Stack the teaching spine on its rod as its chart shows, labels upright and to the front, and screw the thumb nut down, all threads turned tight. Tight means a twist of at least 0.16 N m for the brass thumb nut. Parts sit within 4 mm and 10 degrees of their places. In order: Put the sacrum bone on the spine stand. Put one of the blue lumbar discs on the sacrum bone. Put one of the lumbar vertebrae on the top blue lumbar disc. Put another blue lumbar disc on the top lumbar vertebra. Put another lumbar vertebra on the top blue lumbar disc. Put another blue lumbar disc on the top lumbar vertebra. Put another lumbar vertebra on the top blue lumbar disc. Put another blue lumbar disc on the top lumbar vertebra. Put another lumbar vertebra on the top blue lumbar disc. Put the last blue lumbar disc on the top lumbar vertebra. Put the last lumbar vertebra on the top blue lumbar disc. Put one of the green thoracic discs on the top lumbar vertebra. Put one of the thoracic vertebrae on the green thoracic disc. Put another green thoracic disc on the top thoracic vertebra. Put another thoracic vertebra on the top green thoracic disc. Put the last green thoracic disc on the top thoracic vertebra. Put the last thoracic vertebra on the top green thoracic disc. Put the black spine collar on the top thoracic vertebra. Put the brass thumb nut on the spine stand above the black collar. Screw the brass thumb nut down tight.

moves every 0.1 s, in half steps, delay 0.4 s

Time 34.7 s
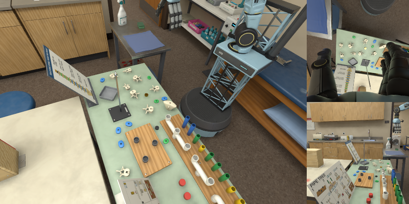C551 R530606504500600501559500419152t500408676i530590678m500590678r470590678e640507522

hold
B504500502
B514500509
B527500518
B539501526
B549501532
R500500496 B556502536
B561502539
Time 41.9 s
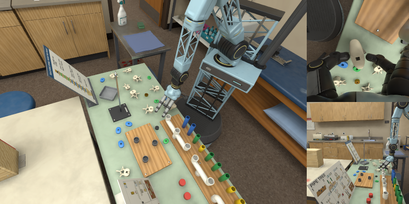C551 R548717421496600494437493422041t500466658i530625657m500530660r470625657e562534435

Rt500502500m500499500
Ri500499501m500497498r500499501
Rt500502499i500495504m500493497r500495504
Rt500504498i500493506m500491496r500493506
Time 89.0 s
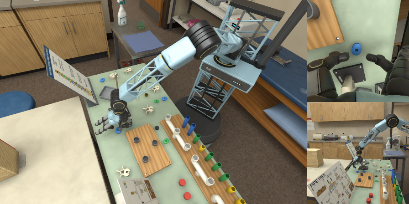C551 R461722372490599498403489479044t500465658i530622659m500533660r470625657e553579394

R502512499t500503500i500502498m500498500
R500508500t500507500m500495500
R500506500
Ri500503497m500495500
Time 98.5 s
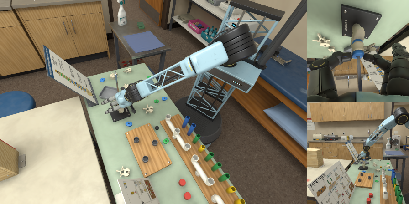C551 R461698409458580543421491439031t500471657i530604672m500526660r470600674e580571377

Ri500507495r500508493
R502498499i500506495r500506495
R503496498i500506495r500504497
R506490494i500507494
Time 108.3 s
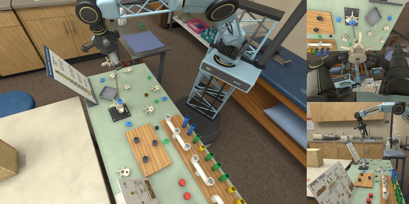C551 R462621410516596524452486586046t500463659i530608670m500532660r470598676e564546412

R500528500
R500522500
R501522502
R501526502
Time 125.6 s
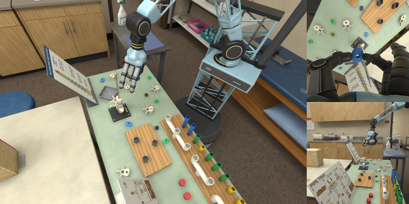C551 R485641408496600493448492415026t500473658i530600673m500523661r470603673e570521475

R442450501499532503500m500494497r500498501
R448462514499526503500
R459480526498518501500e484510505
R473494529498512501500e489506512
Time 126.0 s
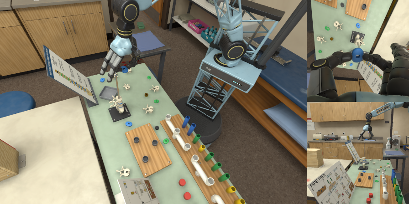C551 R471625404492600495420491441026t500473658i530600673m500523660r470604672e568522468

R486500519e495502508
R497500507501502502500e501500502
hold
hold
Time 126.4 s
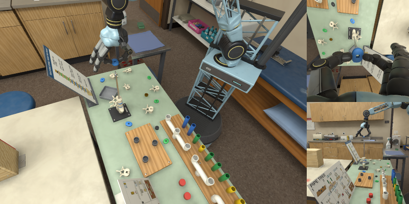C551 R462620408491599495412490455026t500473658i530600673m500523660r470602673e565524468

hold
hold
R502520499500492500500
R502540499500486500500
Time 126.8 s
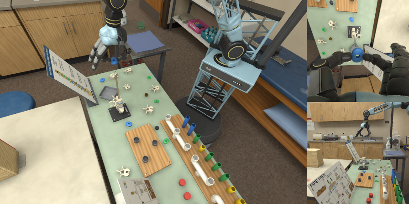C551 R461620409490599495411489455026t500473658i530600673m500523660r470602673e565524468

R499550498500488500500
R501548497500492500500
R502538499
R501530502
R501524502
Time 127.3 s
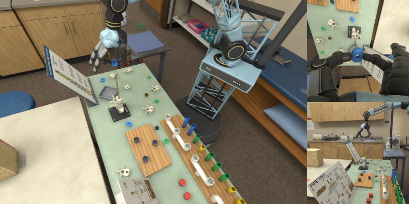C551 R461625409491599495414489450026t500473658i530600673m500523660r470602673e563526469

R500522500
R500524500
R500530500
R500532500
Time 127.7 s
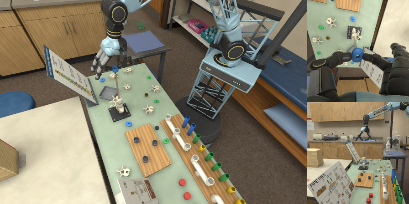C551 R461634409491599495415490448026t500473658i530600673m500523660r470602673e561527469

R502532499501500502500
R503532498514500510500
R504534495528500518500e509496447
R505536492536500522500
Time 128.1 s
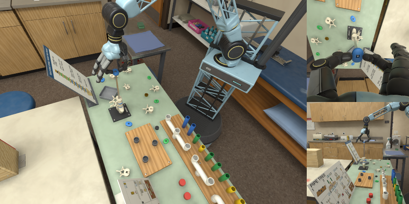C551 R461640409491599495415490448026t500473658i530600673m500523660r470602673e559529468

R504536495537500524500
R505534497538500523500
R504534495538500523500
R502540496538500523500
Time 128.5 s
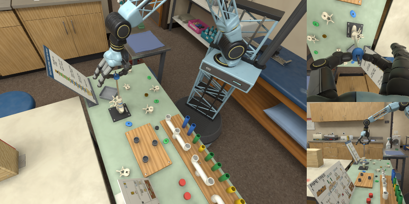C551 R461648409481597511417490446026t500473658i530600673m500522660r470602673e560529459

R502546496534500521500
R503570498521498515500e483538440
R502596499509498506500e469546458
R500610500e460552464
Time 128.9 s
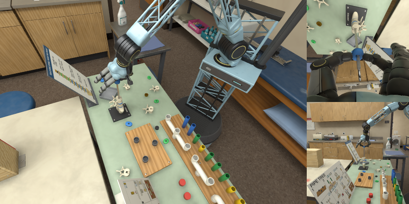C551 R461655409467589533418491444026t500473658i530600673m500523660r470602673e562532441

R500608500e462552467
R503582501e472542475
R503554501e483528485
R503532501
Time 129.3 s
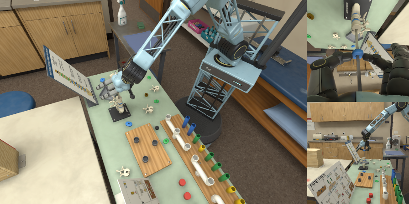C551 R461674408461581544419492442026t500473658i530600673m500523660r470602673e556541431

R500522500
R500514500
R500508500
hold
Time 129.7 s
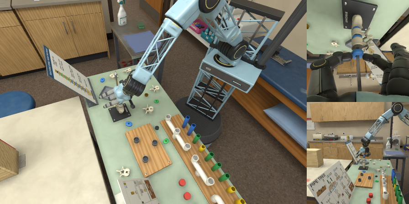C551 R461687408460580544419492442026t500473658i530600673m500523660r470602673e551548427

hold
Rt500501499m500497499
R502502499t500501500m500500501
Rt500499500m500501500
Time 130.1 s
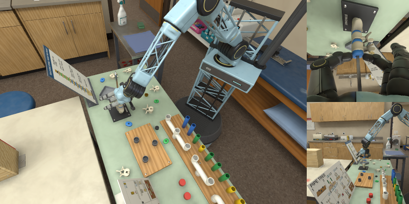C551 R461689408460580544419491442026t500473658i530600673m500522660r470602673e551549426

hold
Rt500498500m500502500
Rt500498500m500502500
Rt500494500i500502499m500506500r500501499
Rt500492501i500513493m500511500r500512493
Ri500518489r500516489
Rt500496500i500516489m500505500r500515489
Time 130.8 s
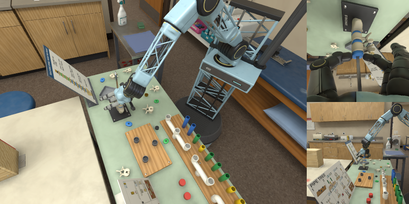C551 R461690408460580544419491442030t500472658i530600673m500525660r470602673e551549426

Ri500511491r500507495
R502496499i500508493r500506495
R503494498i500506495r500506495
R507490493r500507494
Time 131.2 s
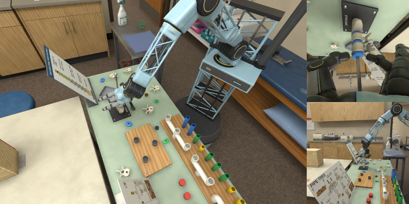C551 R461690408460580544419492442046t500465658i530616664m500534660r470614666e551549426

R511484488r500506495
R518474479
R526466474t500497502m500502502
R536472475493496493500t500494508m500505508
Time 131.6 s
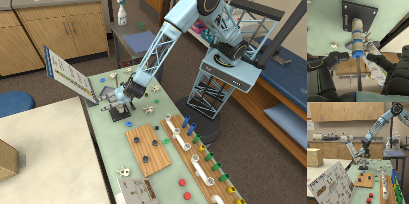C551 R462689408460580544419491442046t500465658i530624658m500534660r470620661e552549426

R546482483485492484500t500494508m500506508
R553500497478486473500
R556516507472478468500t500497503e499466577
R552526512467474467500t500497503e498470575
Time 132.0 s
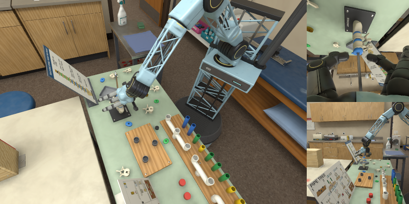C551 R469682402462583540420492441053t500461662i530624657m500538665r470624657e556544426

R547528515466474469500t500499500e490480577
R543530515467472471500t500501499e479492582
R541534519469470474500e472502586
R541534519471470476500e465510591
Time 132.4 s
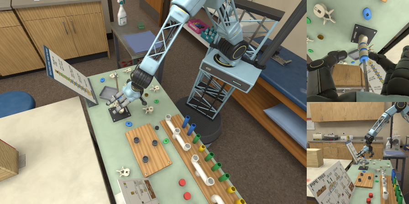C551 R480686402475595521428496431060t500457667i530624657m500540668r470624657e557536440

R549540521475466483500e466518588
R558552525482458490500e467522575
R567558526491454496500
R564558526496458500500
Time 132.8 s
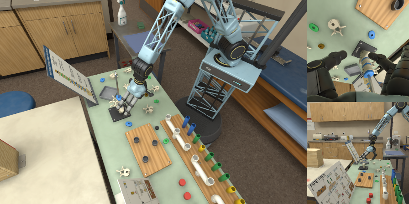C551 R491694405493600494446491416059t500458667i530624657m500540668r470624657e552536456

R557554523498466504500
R551548520499474503500
R544540517501482502500
R535534518501490502500
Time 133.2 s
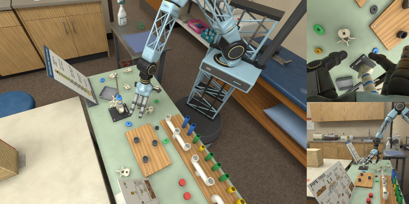C551 R505706411498599487476486404059t500458666i530624657m500540668r470624657e547540467

R524524511500494500500
R512510504
hold
hold
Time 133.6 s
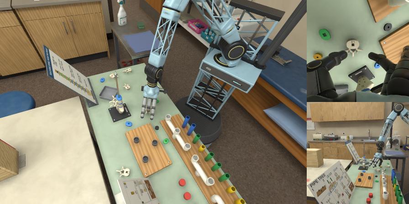C551 R514714415498599486488486402059t500458666i530624657m500540668r470624657e545542465

hold
R500518500
R501534502500498500500
R501544502
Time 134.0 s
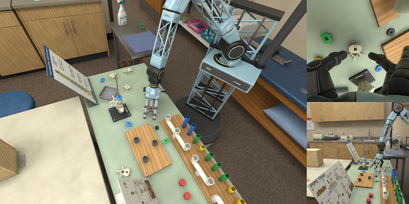C551 R514715415498599486488486402059t500458666i530624657m500540668r470624657e545542465

R501542502
R502534499
R500524500
R500514500
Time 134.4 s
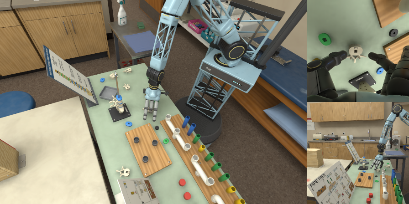C551 R514721415499599486489486402059t500458666i530624657m500540668r470624657e541546462

R500510500t500501498m500498498
R500508500t500505493m500495493
R500508500m500495492
R500508500t500503494m500495494
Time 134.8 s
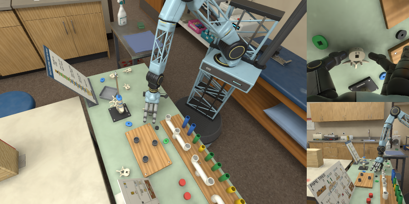C551 R515727415499599486489486402059t500458666i530624657m500540668r470624657e539550459

R500504500t500501497m500496498
R500502500t500501498m500495499
Rt500501500m500495500
Rt500500503m500499499
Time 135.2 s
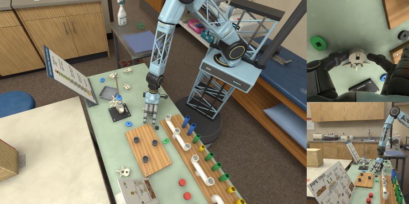C551 R515728415499599486489486402048t500463660i530624657m500535661r470624657e538552458

Rt500501504i500497502m500497499r500498501
Rt500503503i500493506m500495498r500493506
Rt500503501i500493506r500492507
Rt500505497i500492506m500494498r500492506
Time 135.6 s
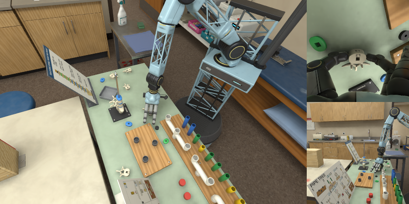C551 R515729415499599486489486402045t500463658i530624657m500532660r470624657e538552458

Ri500492506r500492506
Ri500492506r500492506
Ri500492505m500494499r500492505
Ri500492505r500492505
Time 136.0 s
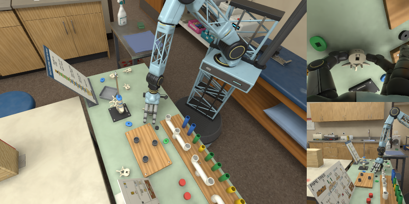C551 R515728415499599486489486402044t500463661i530617663m500531660r470617664e538552457

R500492500i500492505r500495503
R500486500i500492505r500494503
R500478500i500492504r500494503
R500470500i500495502
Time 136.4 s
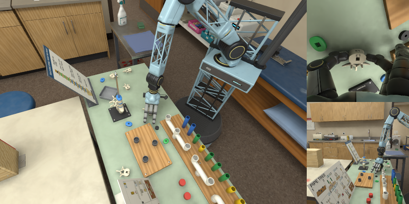C551 R515729415499599486489486402044t500464659i530607670m500531660r470607671e538552457

R500454500i500497501r500495502
R498440501i500497501r500495502
R496424500
R491408501i500497501r500497501
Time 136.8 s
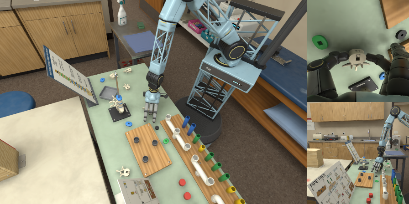C551 R514724415498599486489486402044t500464659i530598675m500531660r470601674e540548460

R485394502
R479384501
R472380501
R468380502
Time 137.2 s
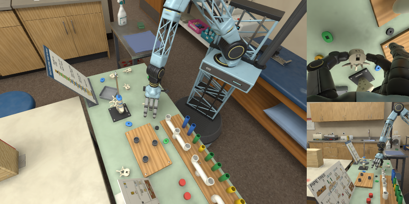C551 R513705415498599487489486402044t500464659i530595676m500531660r470595676e549538468

R465380501
R460378500e550468534
R455380500e542474528
R451384501e535478518
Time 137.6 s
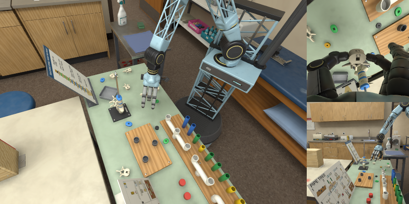C551 R508682415498599487489486402044t500464659i530594676m500531660r470595676e562526479

R447388498500498500500e524486511
R443394496500492500500e513494509
R441404497500482500500e495504510
R442414494502470499500
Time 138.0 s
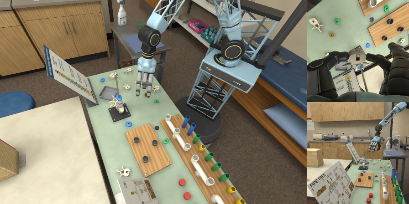C551 R499656416498599486489486402044t500464659i530594676m500531660r470595676e572520484

R438422492502462499500
R434428490500458500500
R431440489500460500500
R433454488500464500500
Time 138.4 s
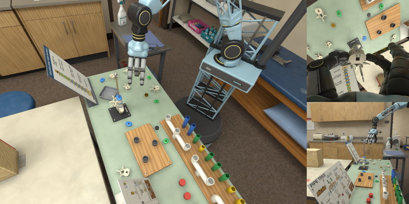C551 R487635415500599487503487401044t500464659i530594676m500531660r470595676e573520486

R435470484500470500500
R440484484500476500500
R452496483500484500500
R463504486500490500500
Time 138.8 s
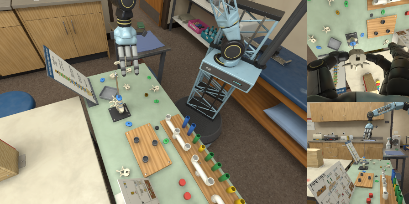C551 R473622412504599487532487406044t500464659i530594676m500531660r470595676e562527487

R480504491
hold
R500500500
hold
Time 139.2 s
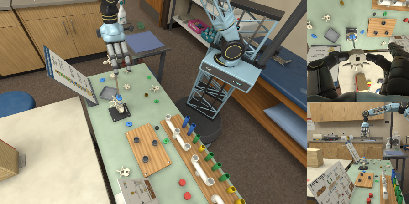C551 R462620409507599488545486412044t500464659i530594676m500531660r470595676e552535484

R500502500
R500516500
R502534499498498501500
R502544499
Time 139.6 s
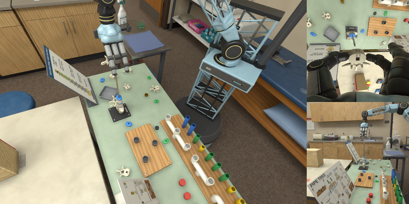C551 R462620409506599488545486412044t500464659i530594676m500531660r470595676e551536483

R501542502
R501534502e490512506
R500528500e490512506
R500522500
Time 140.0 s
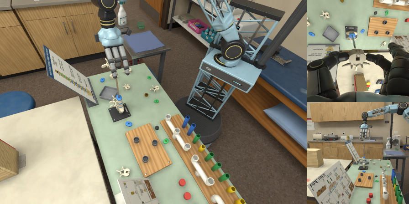C551 R462626408506599487545486412044t500464659i530594676m500531660r470595676e550537484

R500522500
R500526500
R501530502
R501530502
